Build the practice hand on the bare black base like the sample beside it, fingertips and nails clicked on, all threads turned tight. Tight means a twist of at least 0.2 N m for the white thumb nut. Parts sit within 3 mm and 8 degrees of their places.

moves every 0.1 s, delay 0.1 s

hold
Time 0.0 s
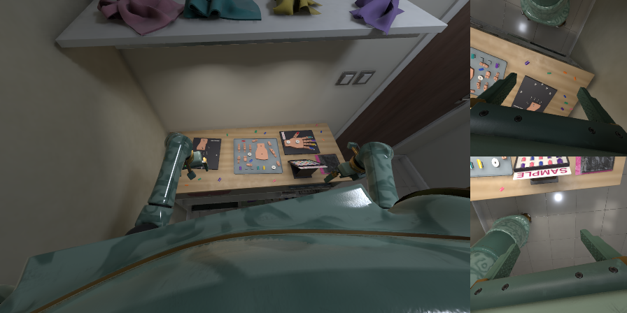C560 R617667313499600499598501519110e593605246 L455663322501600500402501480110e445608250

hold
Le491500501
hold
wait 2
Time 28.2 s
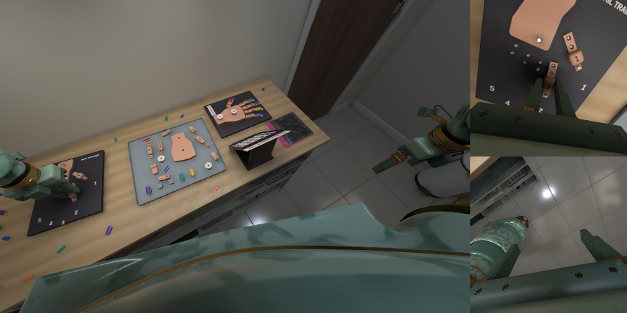C560 R620607299500600499598501519110e632560229 L363629289500600500586500552023e364547221

L512484509500501500503
L523488518
L537493527500502500500
L546496535500502500500e506515535
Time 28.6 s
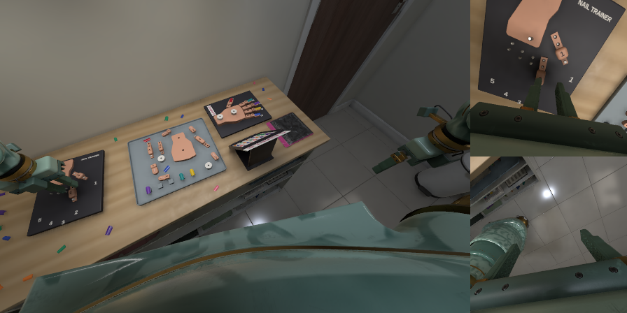C560 R620607299500600499598501519110e632560229 L370623294500600500586500551026e365549226

L552499539500502500500e510516543
L553500540500503500500
L554500540500503500500
L554500540500503500500
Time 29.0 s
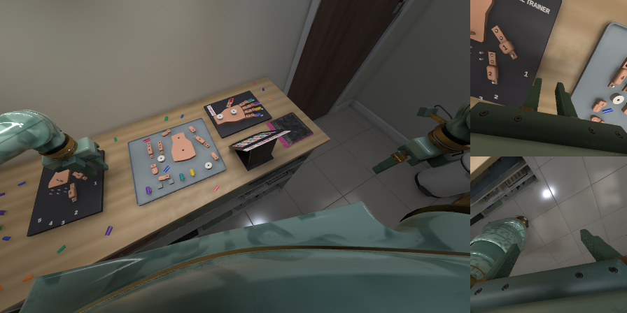C560 R620607299500600499598501519110e632560229 L390622308500600500588500548026e368554240

L554501540
L553503540500502500500
L549507537501503500500
L542514531
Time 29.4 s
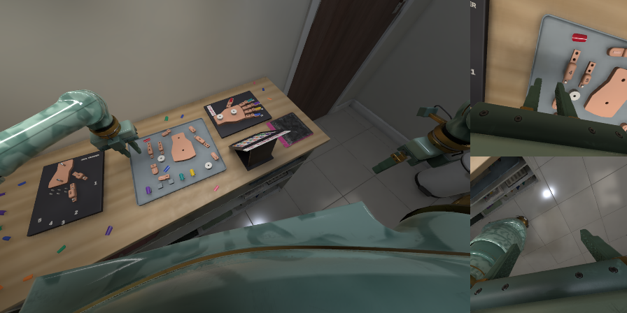C560 R620607299500600499598501519110e632560229 L415623328500600499590500544026e384562265

L530515521501501499500
L517510512
L506504505
L501501501
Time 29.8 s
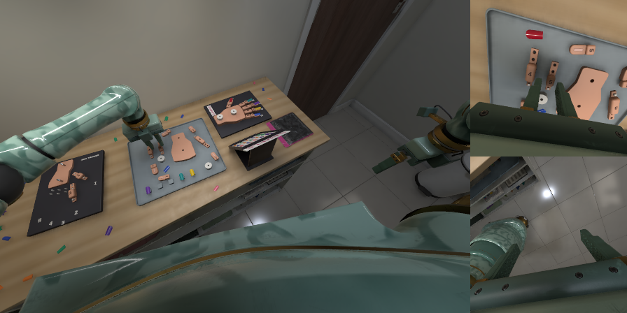C560 R620607299500600499598501519110e632560228 L427628335500600500591500542026e392565272

hold
hold
L500504499500501500500
L501507498
L501509498
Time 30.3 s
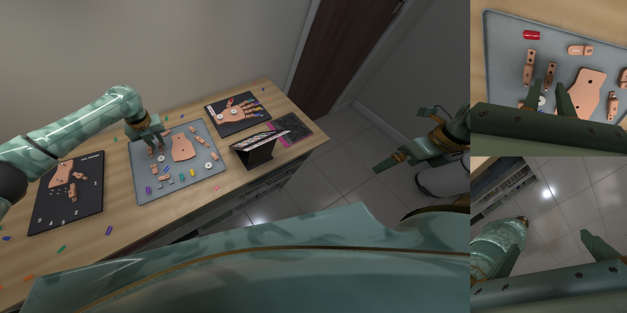C560 R620607299500600499598501519110e632561229 L427630335500600500591500542026e392566272

L500509499
L499509499
L500508499
L500505500
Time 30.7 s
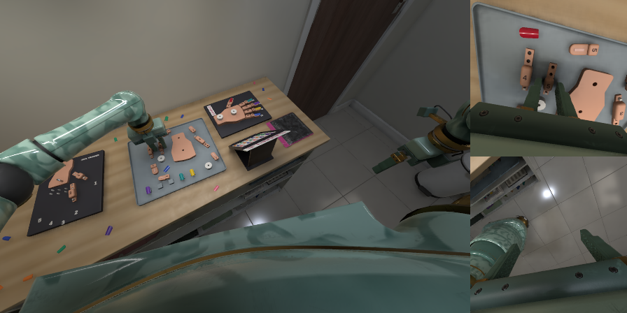C560 R620607299500600499598501519110e632561229 L427633335500600500591500542026e393567271

L500503500500501501474
hold
L500500499500500500500
hold
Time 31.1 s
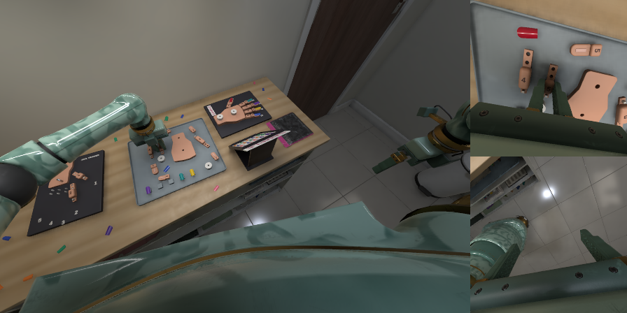C560 R620607299500600499598501519110e632560229 L427635335500600500591500541015e393568272

L500498500
L500489500
L499478499
L497476498
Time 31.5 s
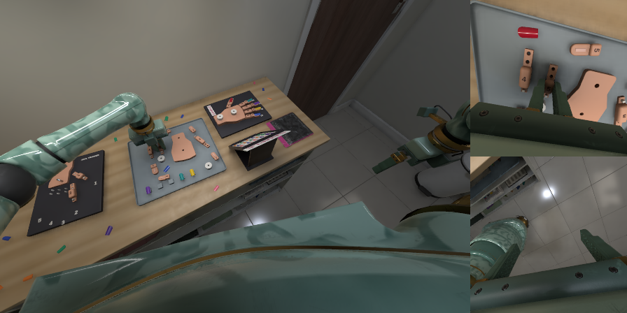C560 R620607299500600499598501519110e632560229 L427633335500600500591500541015e393567272

L492479495500501500500
L480483487500502500500
L466485479500504500500
L453491470499505500500
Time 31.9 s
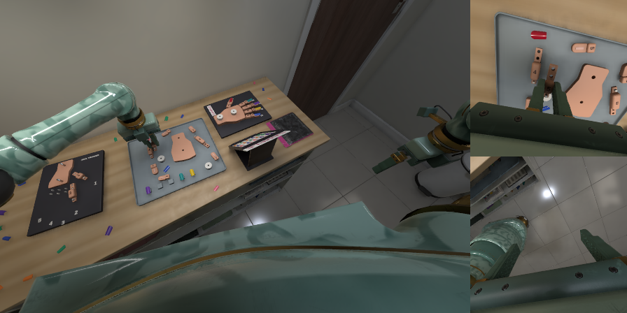C561 R620607299499600499598501519110e632560228 L423624332500600501592500540015e387563269

L445497465499506500500
L441500463499506500500
L441500463499506500500
L441499463500506500500
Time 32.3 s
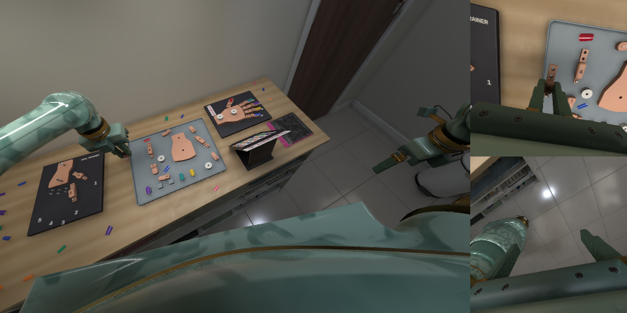C560 R620607299499600499598501519110e632561229 L401622319500600500595500532015e374559252

L441499463500507500500
L441500463499507500500
L441500463499506500500
L441500463500506500500
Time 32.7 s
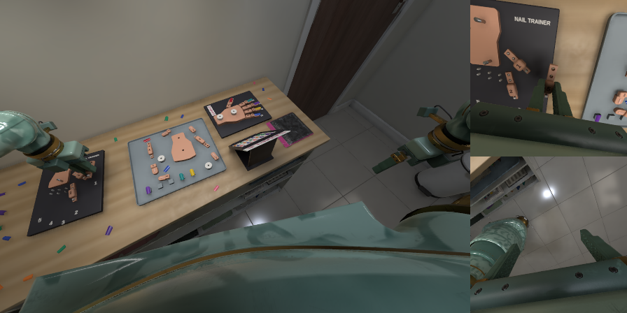C560 R620607299499600499598501519110e632561229 L375622304500600500597500523015e366552233

L443501464500506500500
L450507469500506501500
L459513475500505501500
L473512483
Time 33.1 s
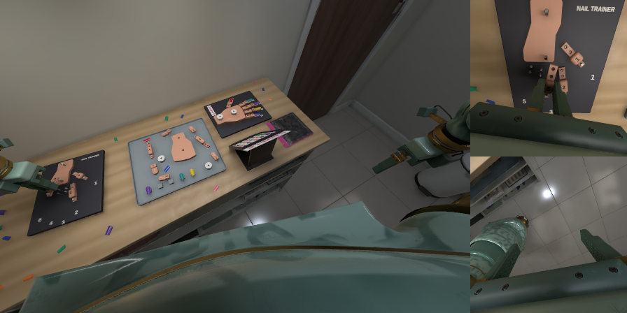C560 R620607299499600499598501519110e632561229 L351623289500600500599500514015e364546221

L486506491500501500500
L495502497
L499501500
L501501500
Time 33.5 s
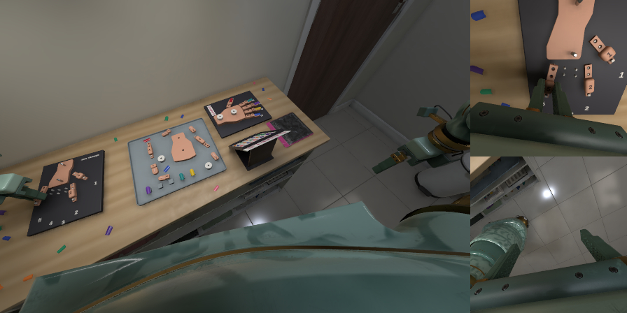C560 R620607299500600499598501519110e632561229 L343627285500600500599500512015e364546220

hold
hold
hold
L501502500500501500500
L501505500
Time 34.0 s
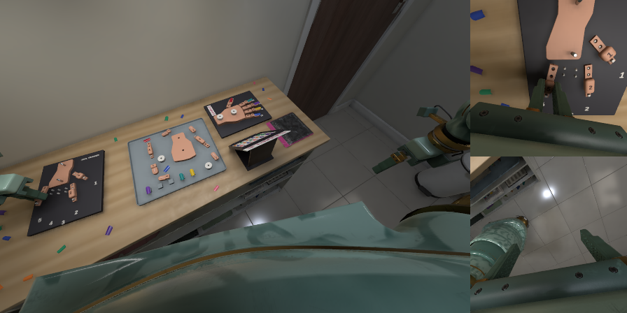C560 R620607299500600499598501519110e632560229 L344627285500600500599500512015e364546220

L501507500
L501507500
L501507500
L500506499
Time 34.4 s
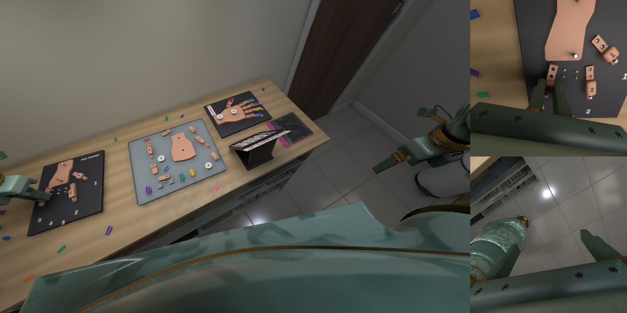C560 R620607299500600499598501519110e632560229 L344630285500600500599500511015e364547220

L500504499
L500503500
L500502500
L500502500
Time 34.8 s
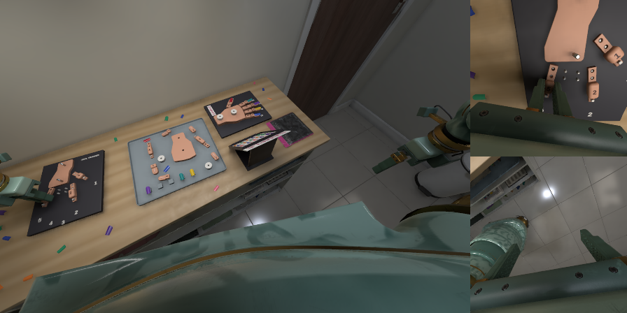C560 R620607299500600499598501519110e632560229 L344632285500600500599500511015e364548221

hold
hold
L500500500500500500510
L500500500500500500506
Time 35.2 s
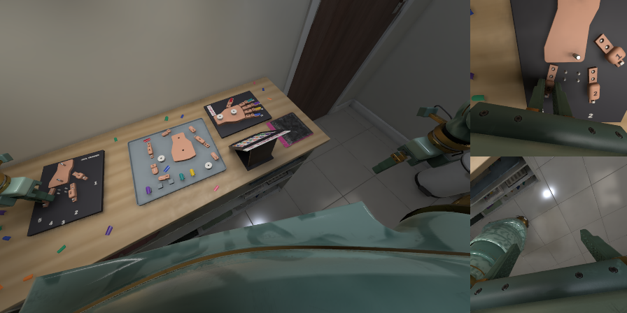C560 R620607299500600499598501519110e632560229 L344633285500600500599500511015e364549221

hold
hold
L500498500
L500490500
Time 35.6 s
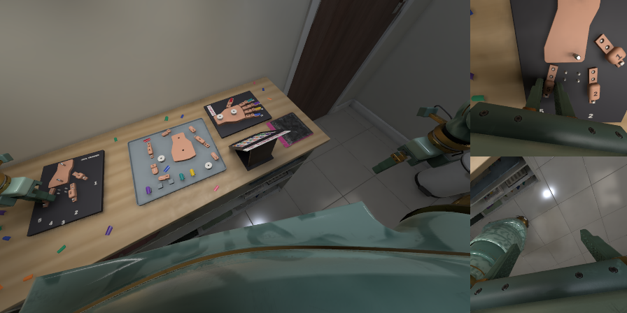C560 R620607299500600499598501519110e632561229 L344633285500600500599500511021e364549221

L500482500
L503481501
L507484503500499500507
L517487510500498500500
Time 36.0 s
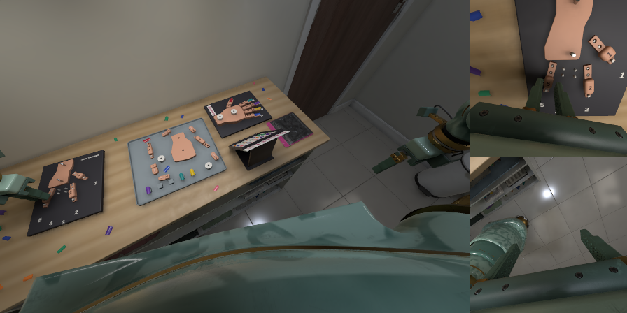C560 R620607299500600499598501519110e632560229 L345626285500600500599500511025e364546219

L528489518500497500500
L541494525500495500500e501506515
L549498530500494500500e502509522
L553500533500493500500
